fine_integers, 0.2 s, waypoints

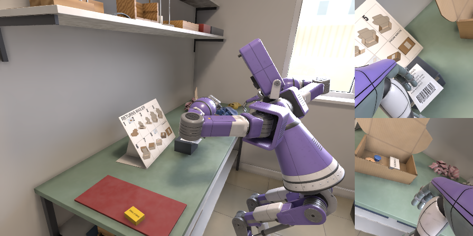R 351 -390 950, 0 1 -100, 100 8 0, 59, tips 15 10 124, 21 84 125, 4 84 125, -12 84 122. L 422 161 923, -13 1 -99, -99 -3 13, 59, tips 15 -10 124, 24 -84 125, 6 -84 125, -10 -40 66. Base. Camera -183 1052 1410, 61 -71 -34, -75 -66 2
35090,-38978,95005,-21292,-23008,-125,5935,1481,963,12442,2106,8379,12544,361,8417,12548,-1205,8427,12153,42243,16072,92287,21938,-21212,-1590,5928,1494,-955,12449,2393,-8384,12540,599,-8381,12495,-987,-4026,6575,0,0,0

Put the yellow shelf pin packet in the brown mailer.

35113,-38974,95018,-21298,-23012,-116,5956,1494,941,12441,2101,8379,12542,364,8433,12551,-1202,8444,12154,41677,18824,92217,22607,-20146,-1938,5953,1505,-950,12447,2391,-8373,12541,596,-8397,12498,-987,-4039,6587,3,-13,0
